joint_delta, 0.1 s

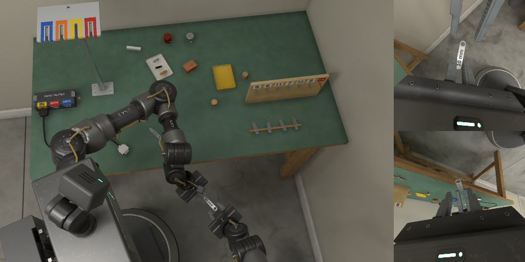R joints 103 34 -123 122 -24 1 60, 440 -70 159, 0 63 -77, -92 -30 -24, 34. L joints 73 19 -86 129 -69 -43 -72, 429 -10 127, 36 -51 -78, -93 -29 -24, 13. Torso joints 747. Base. Camera 231 -249 1518, 19 33 -92, 90 -44 3

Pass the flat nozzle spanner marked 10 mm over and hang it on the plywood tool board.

R500498501502500497502501 L501501500502500499501487 B512500468
